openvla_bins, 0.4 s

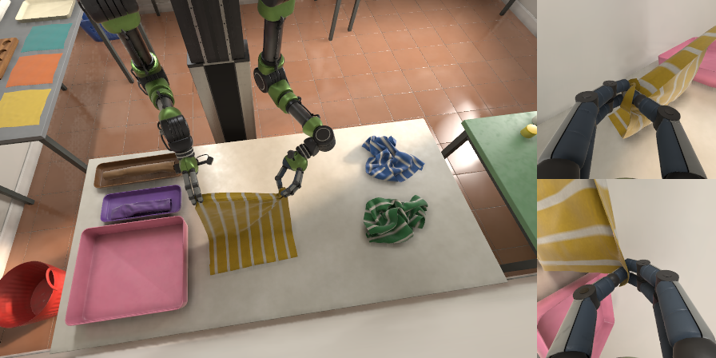R -234 66 832, 29 94 -17, 5 -20 -98, 0, tips 0 -5 145, 12 4 147, -12 5 148. L 53 44 882, -37 91 -20, -85 -25 46, 0, tips 0 5 145, 12 -5 148, -12 -8 147. Base. Camera 1057, -1 -44 -90

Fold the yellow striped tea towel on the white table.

125 115 163 139 130 129 1 128 128 128 128 128 128 128 128 128 124 115 163 134 127 128 0 128 128 128 128 128 128 128 128 128 128 128 128
